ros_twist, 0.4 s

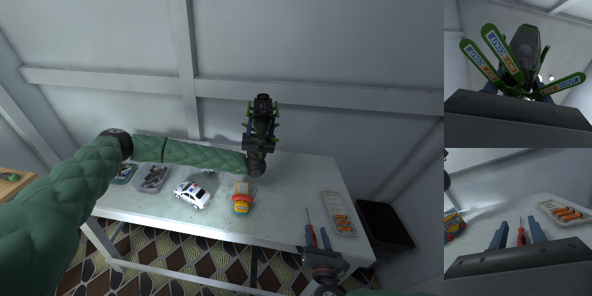R 506 -265 47, 100 -2 0, -2 -100 0, 42. L 651 -30 398, 0 0 100, -1 100 0, 57. Base. Head 9 39. Camera 146 11 684, 76 13 -64, 16 -99 0

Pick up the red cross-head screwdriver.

right_twist: {linear: {x: -0.003, y: 0.000, z: -0.026}, angular: {x: -0.02, y: -0.02, z: 0.00}}
right_gripper: {position: 0.042}
left_twist: {linear: {x: 0.000, y: 0.000, z: 0.000}, angular: {x: 0.00, y: 0.00, z: 0.00}}
left_gripper: {position: 0.047}
cmd_vel: {linear: {x: 0.000, y: 0.000}, angular: {z: 0.000}}
head: {pan: 0.00, tilt: 0.00}
